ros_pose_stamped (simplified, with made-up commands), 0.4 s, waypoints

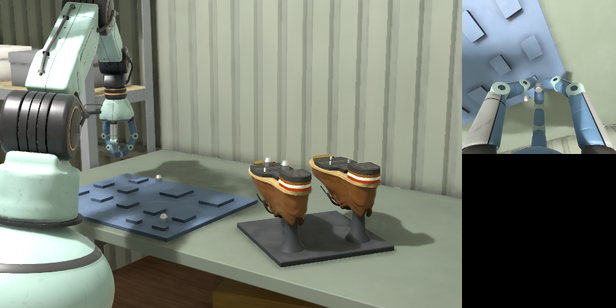R 496 370 879, 1 1 -100, 84 54 1, 14, tips 0 -15 146, 12 7 146, -13 8 146. Base. Camera -780 -982 1295, 78 59 -23, 60 -80 -1
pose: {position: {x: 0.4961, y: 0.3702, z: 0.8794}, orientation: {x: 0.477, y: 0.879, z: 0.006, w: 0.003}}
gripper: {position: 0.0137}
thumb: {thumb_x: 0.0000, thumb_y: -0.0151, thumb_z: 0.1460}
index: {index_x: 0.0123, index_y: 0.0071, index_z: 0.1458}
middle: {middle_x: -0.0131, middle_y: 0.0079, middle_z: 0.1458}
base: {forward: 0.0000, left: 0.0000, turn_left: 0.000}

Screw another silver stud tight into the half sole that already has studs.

pose: {position: {x: 0.4804, y: 0.2979, z: 0.9152}, orientation: {x: 0.379, y: 0.926, z: 0.002, w: 0.004}}
gripper: {position: 0.0003}
thumb: {thumb_x: 0.0000, thumb_y: -0.0081, thumb_z: 0.1430}
index: {index_x: 0.0043, index_y: 0.0020, index_z: 0.1418}
middle: {middle_x: -0.0051, middle_y: 0.0019, middle_z: 0.1419}
